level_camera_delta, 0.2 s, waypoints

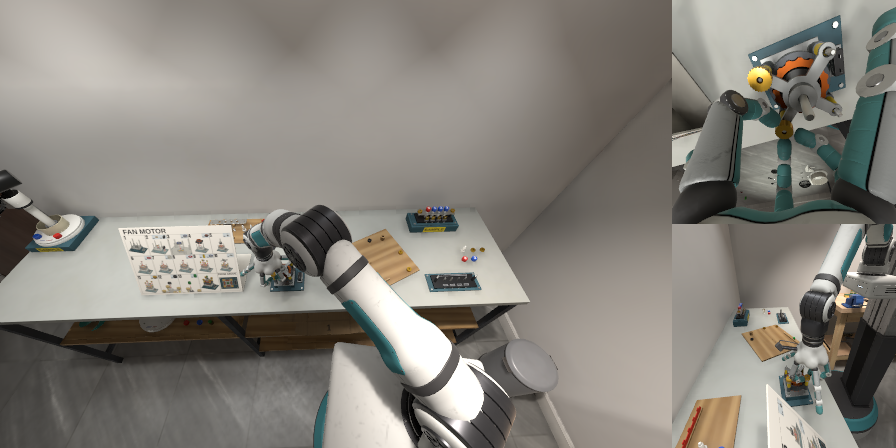R -249 857 457, 0 100 0, 32 0 -95, 25, tips 0 -20 133, 113 -37 129, 12 16 133, -12 17 133, -112 -36 130. Base. Camera 1808, 0 76 65, 100 0 0

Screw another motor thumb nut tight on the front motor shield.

R500499500500500500490t500505500i500500501m497496500r503495500l500500500 B500500500
